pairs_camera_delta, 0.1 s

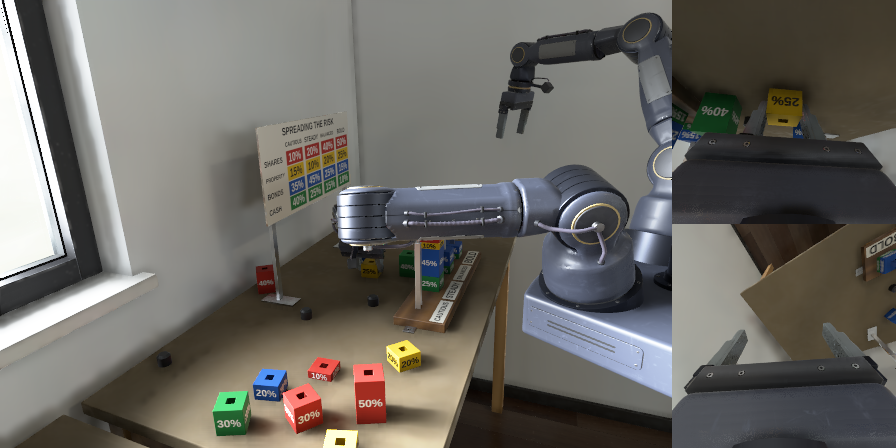R 537 -283 1413, -5 91 41, -76 24 -61, 110. L 93 113 1229, 26 62 74, -93 -4 36, 44. Base. Camera 493, -6 -96 -29

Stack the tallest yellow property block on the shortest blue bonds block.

R: position x=+0 y=+0 z=+0 | L: position x=+1 y=-1 z=+1 rotation rx=+0.0 ry=+0.0 rz=+0.1 grip=-11 | base forward=+0 left=+0 turn_left=+0.0
